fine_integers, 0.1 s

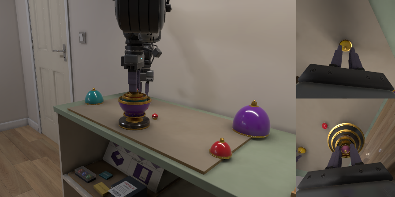R 179 6 154, 0 0 -100, -77 -64 0, 27. L 359 202 60, 0 0 -100, 77 -64 0, 23. Base. Camera -273 -695 335, 57 78 -26, 81 -59 2
17919,556,15449,28463,-13293,31,2719,35932,20242,6040,28474,13271,19,2281,0,0,0

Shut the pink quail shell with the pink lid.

17825,522,14849,28481,-13298,0,2486,35742,20181,4741,28477,13257,3,2281,0,-7,-1
